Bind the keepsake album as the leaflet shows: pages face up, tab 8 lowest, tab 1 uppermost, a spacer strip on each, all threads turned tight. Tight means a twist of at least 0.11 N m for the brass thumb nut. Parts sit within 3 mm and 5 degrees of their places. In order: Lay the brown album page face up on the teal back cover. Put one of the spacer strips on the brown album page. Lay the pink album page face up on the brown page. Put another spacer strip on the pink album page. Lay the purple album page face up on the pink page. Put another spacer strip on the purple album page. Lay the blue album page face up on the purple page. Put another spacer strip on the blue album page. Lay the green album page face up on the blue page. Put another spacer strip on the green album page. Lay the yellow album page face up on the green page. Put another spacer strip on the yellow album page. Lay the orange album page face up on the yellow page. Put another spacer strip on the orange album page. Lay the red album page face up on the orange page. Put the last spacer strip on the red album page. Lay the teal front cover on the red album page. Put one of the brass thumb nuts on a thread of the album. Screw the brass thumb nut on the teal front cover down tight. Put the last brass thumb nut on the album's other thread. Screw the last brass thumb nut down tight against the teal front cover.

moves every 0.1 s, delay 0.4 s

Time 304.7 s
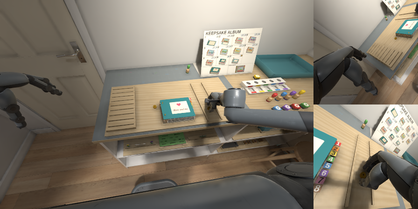C552 R576639352500600500520500598032t517522624i526571624m506571624r487540567e625548267 L417570301500600500480500402096t517513622i529394623m506393625r482393621e399516191 E492552

hold
hold
hold
hold
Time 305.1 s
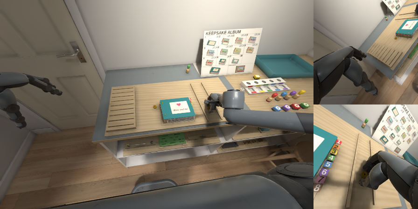C552 R576639352500600500520500598032t517523624i526571624m506571624r487540567e625549267 L417570301500600500480500402096t517513622i529394623m506393625r482393621e399516191 E492552

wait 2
Rt500506500i500497500m500496500
hold
Ri500497500m500496500
Rt500504500i500497500m500496500
Rt500504500i500497500m500496500
Rt500504500i500497500m500496500
Rt500505500i500497500m500495500
Rt500502500i500497500m500495500
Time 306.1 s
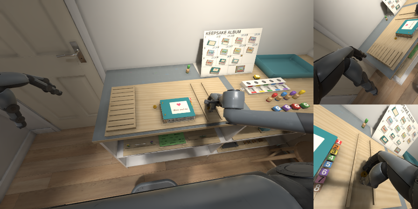C552 R576639352500600500520500598023t517528624i525568624m506567624r487540567e625549267 L417570301500600500480500402096t517513622i529394623m506393625r482393621e399516191 E492552

R500500500t500500499i500497501m500501500
Rt500502499i500501500m500499499
Rt500507499i500500499m500497499r500500499
Rt500508499i500499499m500496499r500500497
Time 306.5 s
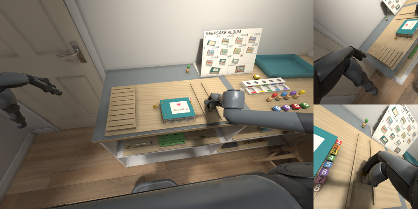C552 R576639352500600500520500598016t517531624i525565624m506563625r487540567e625549267 L417570301500600500480500402096t517513622i529394623m506393625r482393621e399516191 E492552

Rt500506499
Rr500500497
R500499500r500500497
R500496500
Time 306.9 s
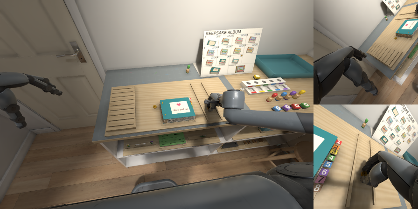C552 R576639352500600500520500598015t517532624i525565624m506562625r487540566e625549267 L417570301500600500480500402096t517513622i529394623m506393625r482393621e399516191 E492552

R500492500r500501498
R500489500r500501498
R500489500
R500491500t500506498
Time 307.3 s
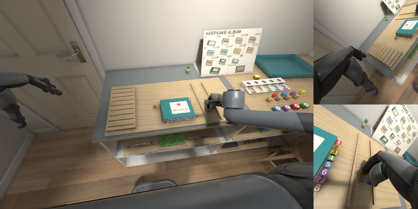C552 R576639352500600500520500598015t517532624i525565624m506562625r487540562e625548267 L417570301500600500480500402096t517513622i529394623m506393625r482393621e399516191 E492552

R500494500i500497499r500501499
hold
Rm500496498
Rt501506499
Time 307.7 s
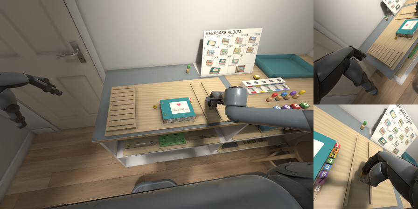C552 R576635352500600500520500598015t517532624i525565624m506562625r487541560e625545266 L417570301500600500480500402096t517513622i529394623m506393625r482393621e399516191 E492552

hold
R497498500
R493493501
R486486502500498500500
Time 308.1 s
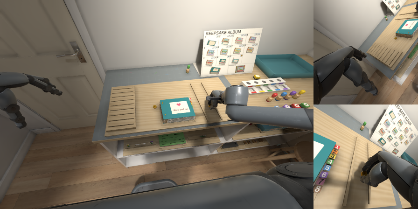C552 R576634352500600500520500598014t517532623i525564624m506562625r487542559e625544266 L417570301500600500480500402096t517513622i529394623m506393625r482393621e399516191 E492552

R478479503500497500500
R471476504500494500500
R466477504500490500500
R461483505500484500500
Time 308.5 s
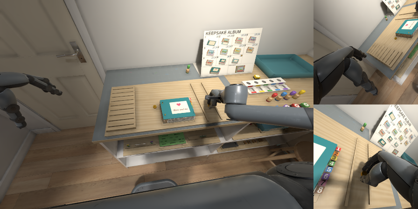C552 R574632353500600500520500598014t517532624i525564624m506562624r487542559e625544266 L417570301500600500480500402096t517513622i529394623m506393625r482393621e399516191 E492552

R456490506500478500500e496511518
R453495507500473500500e494514521
R452499506499469501500t500507498m500497499r500500499
R453501506499468501500
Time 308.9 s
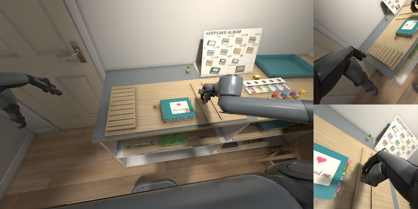C552 R561622354500600500508500600014t517532624i525564624m506562624r487542559e624545269 L417570301500600500480500402096t517513622i529394623m506393625r482393621e399516191 E492552

R455499506500468501500
R461501505500468501500
R468501504500468501500
R475502503500468501500
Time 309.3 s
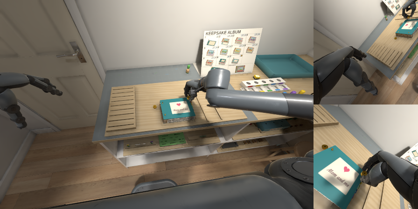C552 R538620357500600500461500592014t517532624i525565624m506562624r487542559e620554281 L417570301500600500480500402096t517513622i529394623m506393625r482393621e399516191 E492552

R480502503500468500500
R482502503500468500500
R482503503500468501500
R482503502500468501500
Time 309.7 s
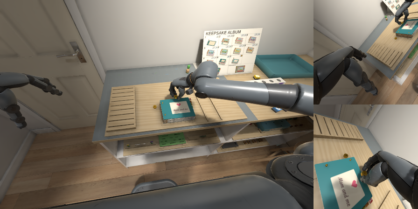C552 R525621358500600500427500568014t517532624i525565624m506562625r487542558e616557288 L417570301500600500480500402096t517513622i529394623m506393625r482393621e399516191 E492552

R482502502500467500500
R482501502500468500500
R483502502500470501500e472509522
R486502502500475500500
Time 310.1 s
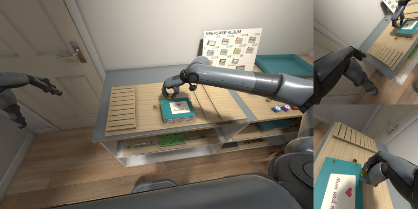C552 R517623360500600500404500527014t517532624i525565624m506562625r487542558e609559297 L417570301500600500480500402096t517513622i529394623m506393625r482393621e399516191 E492552

R490501501500483500500
R494500500500490500500
hold
hold
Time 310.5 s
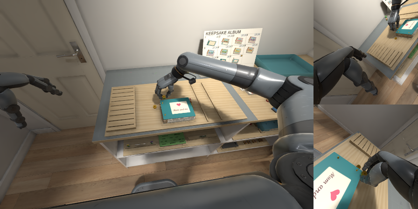C552 R509624360500600500402500481014t517532624i525565624m506562625r487542558e598564306 L417570301500600500480500402096t517513622i529394623m506393625r482393621e399516191 E492552

hold
hold
hold
hold
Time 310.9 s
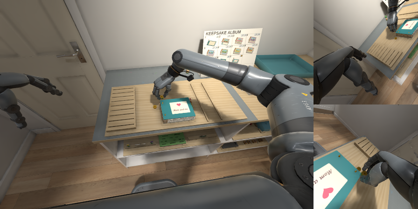C552 R507624361500600500405500468014t517532624i525565624m506562625r487542558e592565310 L417570301500600500480500402096t517513622i529394623m506393625r482393621e399516191 E492552

hold
R501501496
R502501492
R502502489501500500500
R503502488
R502503489501500500500
R502502493
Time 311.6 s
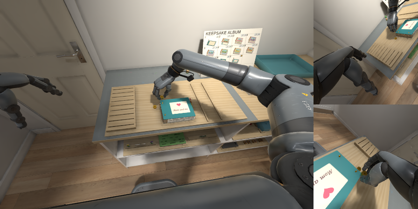C552 R507624360500600500405500469014t517532624i525565624m506562625r487542558e593565310 L417570301500600500480500402096t517513622i529394623m506393625r482393621e399516191 E492552

R501503496
R500503499
R500504500
R500504500
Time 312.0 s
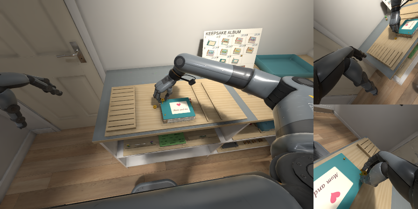C552 R508625355500600502405500469014t517532624i525565624m506562625r487542558e597565307 L417570301500600500480500402096t517513622i529394623m506393625r482393621e399516191 E492552

R500504499
hold
R500501500
hold
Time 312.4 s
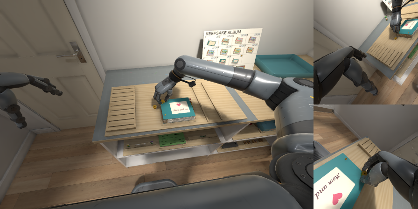C552 R509626355500600502405500469014t517533624i525565624m506562625r487542558e597566307 L417570301500600500480500402096t517513622i529394623m506393625r482393621e399516191 E492552

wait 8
R500501500500511501500t500509497i500495499m500495498r500500499
R501501500500522501500m500494498r500501499
R501501500500527500500t501510497r500501498e517490488
R501501500500530500500
